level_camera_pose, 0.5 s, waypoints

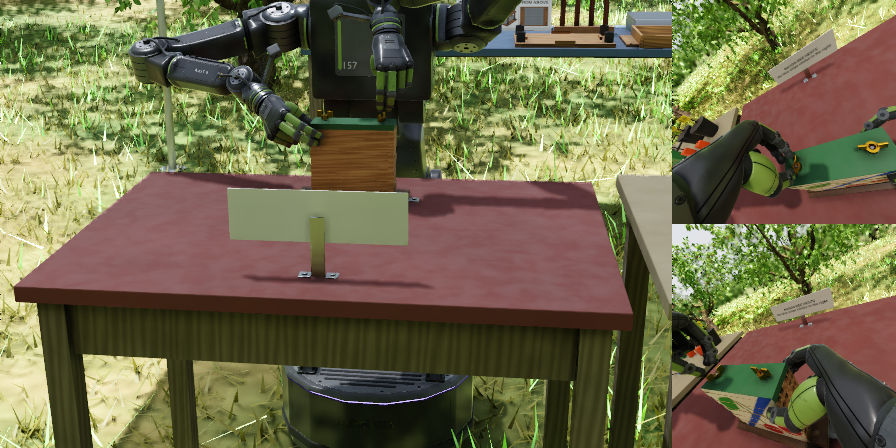R -46 479 1962, 86 49 -15, -16 -1 -99, 49, tips 16 14 124, 24 78 125, 8 79 125, -10 43 56, -22 42 51. L 87 412 1943, -2 100 2, -13 -3 99, 13, tips 15 -33 124, 24 -60 125, 6 -61 125, -10 -40 66, -21 -39 60. Base. Camera 616, -1 32 95, 100 2 0
R488620740586549485484499401049t500500500i500500500m500500500r500500500l500500500 L522603736498600502487497599013t500500500i500500500m500500500r500500500l500500500 B500500500

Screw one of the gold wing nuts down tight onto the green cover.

R489620741586549487485500401034t505536490i497482496m498480494l501500500 L522608736499600502444497583013i500501500l501500500 B501500500
